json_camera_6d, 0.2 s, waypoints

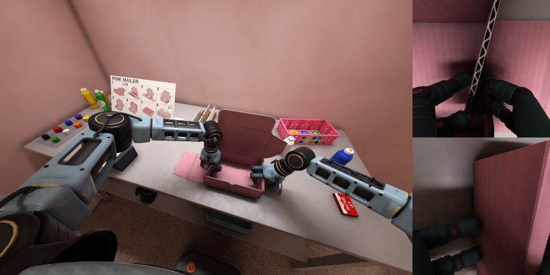R 229 197 610, -35 58 73, -89 -45 -7, 14, tips 19 -8 107, 19 22 111, -19 22 111, -19 -7 107. L 18 144 652, -1 74 68, -96 -20 20, 0, tips 18 -2 126, 19 -17 126, -19 1 122, -19 15 125. Base. Head 17 45. Camera 573, 0 -71 -70
{"right": {"position": [0.229, 0.197, 0.610], "rotation": [-0.285, 0.678, -0.678, -0.892, -0.447, -0.071], "gripper": 0.014, "thumb": [0.019, -0.008, 0.107], "index": [0.019, 0.022, 0.111], "middle": [-0.019, 0.022, 0.111], "ring": [-0.019, -0.007, 0.107]}, "left": {"position": [0.018, 0.144, 0.652], "rotation": [-0.281, 0.647, -0.709, -0.960, -0.197, 0.200], "gripper": 0.000, "thumb": [0.018, -0.002, 0.126], "index": [0.019, -0.017, 0.126], "middle": [-0.019, 0.001, 0.122], "ring": [-0.019, 0.015, 0.125]}, "base": [0.000, 0.000, 0.000], "head": [0.298, 0.782]}

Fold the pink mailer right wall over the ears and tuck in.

{"right": {"position": [0.230, 0.204, 0.619], "rotation": [-0.285, 0.675, -0.681, -0.889, -0.452, -0.075], "gripper": 0.017, "thumb": [0.019, -0.009, 0.108], "index": [0.019, 0.024, 0.112], "middle": [-0.019, 0.025, 0.112], "ring": [-0.019, -0.007, 0.106]}, "left": {"position": [0.018, 0.153, 0.661], "rotation": [-0.281, 0.637, -0.717, -0.959, -0.198, 0.200], "gripper": 0.000, "thumb": [0.018, -0.005, 0.125], "index": [0.019, -0.015, 0.127], "middle": [-0.019, 0.006, 0.118], "ring": [-0.019, 0.011, 0.126]}, "base": [0.000, 0.000, 0.000], "head": [0.296, 0.782]}
